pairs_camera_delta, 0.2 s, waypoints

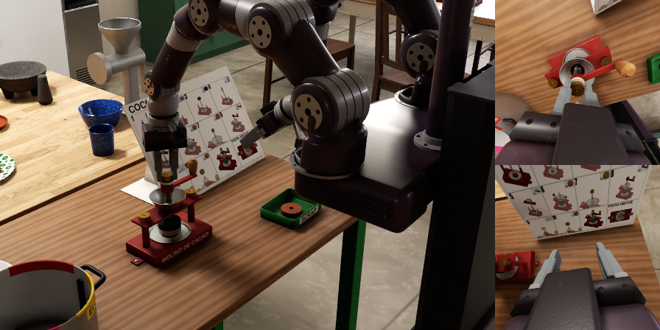R 20 -73 1769, -57 43 70, 61 -36 71, 70. L -189 20 1570, -1 89 46, 96 -12 25, 25. Base. Camera 1786, 0 -89 -45

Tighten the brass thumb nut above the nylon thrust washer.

R: position x=+0 y=+0 z=+0 | L: position x=+0 y=+0 z=-1 rotation rx=-0.1 ry=+25.9 rz=+13.1 grip=-10 | base forward=+0 left=+0 turn_left=+0.0
